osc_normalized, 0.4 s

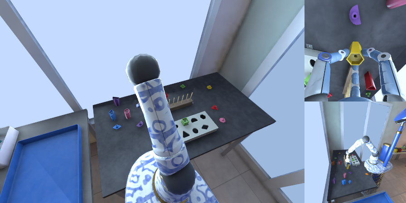R 491 -117 99, 0 0 -100, 94 -35 0, 32, tips 0 -24 146, 21 12 146, -20 12 146. Base. Camera 10 116 803, 59 -30 -75, -45 -89 0

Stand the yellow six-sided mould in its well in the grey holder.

[-0.301, -0.543, 0.266, 0.001, -0.010, 0.121, 0.77, 0.000, 0.025, -0.008, -0.026, -0.014, -0.011, 0.025, -0.017, -0.015, 0.000, 0.000, 0.000]
